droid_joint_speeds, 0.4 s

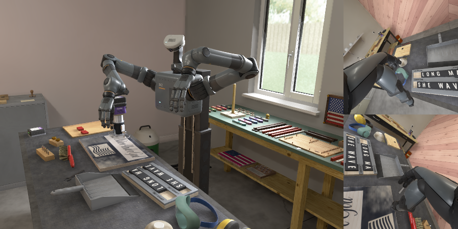R joints 105 65 -100 125 69 -41 56, 539 -5 217, 2 2 -100, 78 63 3, 55, tips 16 11 123, 27 82 125, 6 82 125, -13 40 66. L joints 69 133 -52 115 -77 70 -145, 427 413 374, 0 0 -100, -90 -43 -1, 96, tips 17 13 122, 29 -106 123, 6 -107 125, -18 -107 121. Torso joints 721. Base. Camera 1280 1308 674, -65 -72 -27, -74 67 1

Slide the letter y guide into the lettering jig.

[-0.09, 0.81, 0.05, 0.09, 1.21, 0.13, -1.95, 0.43, 0.000, 0.000, 0.000, 0.000, 0.000, 0.000, 0.000, 0.000, 0.000, 0.000, 0.000, 0.000, 0.00, 0.00, 0.00, 0.00, 0.00, 0.00, 0.00, 0.00, 0.000, 0.000, 0.000, 0.000, 0.000, 0.000, 0.000, 0.000, 0.000, 0.000, 0.000, 0.000, -0.001, 0.000, 0.000, 0.000]
